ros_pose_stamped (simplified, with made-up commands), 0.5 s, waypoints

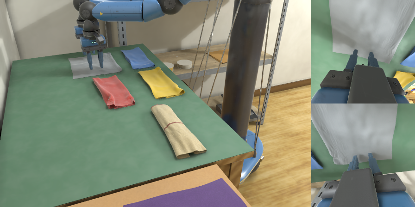R 594 -247 836, 0 0 -100, 100 0 0, 33. L 594 -61 837, 0 0 -100, -100 0 0, 34. Base. Camera 763 1102 1312, -30 -81 -50, -93 36 -2
right_pose: {position: {x: 0.5938, y: -0.2466, z: 0.8363}, orientation: {x: -0.707, y: -0.707, z: 0.000, w: 0.000}}
right_gripper: {position: 0.0328}
left_pose: {position: {x: 0.5944, y: -0.0606, z: 0.8374}, orientation: {x: -0.706, y: 0.708, z: 0.002, w: 0.001}}
left_gripper: {position: 0.0342}
base: {forward: 0.0000, left: 0.0000, turn_left: 0.000}

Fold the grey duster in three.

right_pose: {position: {x: 0.5893, y: -0.2484, z: 0.8171}, orientation: {x: -0.716, y: -0.698, z: -0.001, w: -0.003}}
left_pose: {position: {x: 0.5929, y: -0.0619, z: 0.8176}, orientation: {x: -0.698, y: 0.716, z: -0.002, w: 0.002}}
base: {forward: 0.0001, left: 0.0000, turn_left: 0.000}
